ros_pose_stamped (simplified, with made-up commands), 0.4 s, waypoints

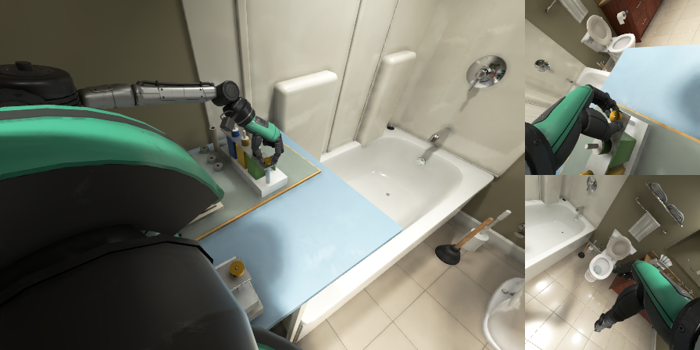R 423 -420 512, 0 0 -100, 100 0 0, 96, tips 15 -12 123, 21 106 124, 4 106 125, -13 107 122, -28 104 102. L 396 443 147, 0 1 -100, -74 67 0, 14, tips 20 -32 124, 24 -64 126, 5 -60 124, -10 -41 59, -21 -40 54. Base. Head 50 42. Camera 69 64 554, 46 56 -69, 76 -65 -3
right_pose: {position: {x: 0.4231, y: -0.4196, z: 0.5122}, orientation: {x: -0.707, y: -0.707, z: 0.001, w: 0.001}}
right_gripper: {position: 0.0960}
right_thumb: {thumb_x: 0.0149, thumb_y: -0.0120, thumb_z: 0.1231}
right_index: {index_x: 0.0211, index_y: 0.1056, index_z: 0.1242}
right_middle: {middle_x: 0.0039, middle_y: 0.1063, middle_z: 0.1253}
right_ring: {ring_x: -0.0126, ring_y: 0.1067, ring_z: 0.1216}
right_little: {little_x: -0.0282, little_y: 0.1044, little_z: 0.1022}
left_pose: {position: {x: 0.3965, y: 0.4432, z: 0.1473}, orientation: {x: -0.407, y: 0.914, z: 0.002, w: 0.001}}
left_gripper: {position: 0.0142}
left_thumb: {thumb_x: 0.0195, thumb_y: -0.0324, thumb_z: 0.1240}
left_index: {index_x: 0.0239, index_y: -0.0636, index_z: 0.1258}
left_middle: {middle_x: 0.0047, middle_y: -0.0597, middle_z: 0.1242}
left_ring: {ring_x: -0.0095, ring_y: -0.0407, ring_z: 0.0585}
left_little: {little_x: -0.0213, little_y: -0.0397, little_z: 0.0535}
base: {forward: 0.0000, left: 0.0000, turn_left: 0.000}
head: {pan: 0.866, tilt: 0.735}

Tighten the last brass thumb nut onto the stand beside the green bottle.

right_pose: {position: {x: 0.4232, y: -0.4201, z: 0.5120}, orientation: {x: -0.707, y: -0.707, z: 0.001, w: 0.001}}
left_pose: {position: {x: 0.3969, y: 0.4415, z: 0.1479}, orientation: {x: -0.056, y: 0.998, z: 0.001, w: 0.002}}
left_gripper: {position: 0.0002}
left_thumb: {thumb_x: 0.0160, thumb_y: -0.0658, thumb_z: 0.1084}
left_index: {index_x: 0.0209, index_y: -0.0429, index_z: 0.1178}
left_middle: {middle_x: 0.0055, middle_y: -0.0476, middle_z: 0.1183}
left_ring: {ring_x: -0.0105, ring_y: -0.0419, ring_z: 0.0561}
left_little: {little_x: -0.0213, little_y: -0.0408, little_z: 0.0516}
head: {pan: 0.864, tilt: 0.733}
